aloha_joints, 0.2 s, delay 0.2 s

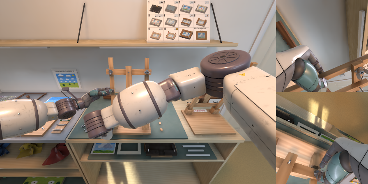R joints 124 10 -113 112 48 -71 -56, 687 151 976, 97 0 -25, -25 23 -94, 5, tips 21 40 153, 24 76 155, 8 54 93. L joints 110 62 -105 101 -127 -21 -42, 792 159 1121, 6 -98 20, -96 0 27, 1, tips 23 -44 153, 25 -74 155, 9 -56 78. Torso joints 461. Base. Head 0 30. Camera 216 0 1444, 87 0 -50, 0 -100 0
[1.919, 1.075, -1.830, 1.762, -2.209, -0.368, -0.731, 0.00, 0.023, -0.044, 0.153, 0.025, -0.074, 0.155, 0.009, -0.056, 0.078, 2.161, 0.171, -1.978, 1.952, 0.829, -1.234, -0.969, 0.04, 0.021, 0.040, 0.153, 0.024, 0.076, 0.155, 0.008, 0.054, 0.093, 0.461, 0.000, 0.000, 0.000, 0.001, 0.525]

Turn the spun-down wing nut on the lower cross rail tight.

[1.918, 1.077, -1.826, 1.765, -2.208, -0.367, -0.734, 0.00, 0.024, -0.066, 0.145, 0.028, -0.050, 0.146, 0.009, -0.056, 0.078, 2.158, 0.169, -1.987, 1.909, 0.830, -1.200, -0.982, 0.04, 0.021, 0.039, 0.153, 0.024, 0.076, 0.155, 0.008, 0.054, 0.093, 0.460, 0.000, 0.000, 0.000, 0.001, 0.525]
